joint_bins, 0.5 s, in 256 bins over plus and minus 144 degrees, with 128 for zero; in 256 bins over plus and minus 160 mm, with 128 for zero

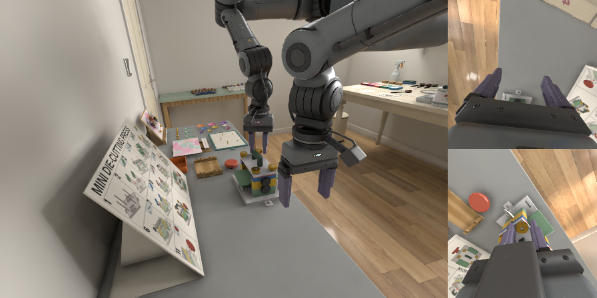R joints 94 11 -127 110 -55 -8 -56, 355 -57 117, 0 0 -100, -88 48 0, 33. L joints 87 51 -113 118 -68 -13 65, 373 250 147, 0 0 -100, 100 0 0, 83. Torso joints 603. Base. Camera 606 572 439, -18 -89 -42, -97 23 -7

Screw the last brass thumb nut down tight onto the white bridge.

129 128 128 129 128 128 75 90 128 128 129 128 127 128 128 226 125 128 128 128
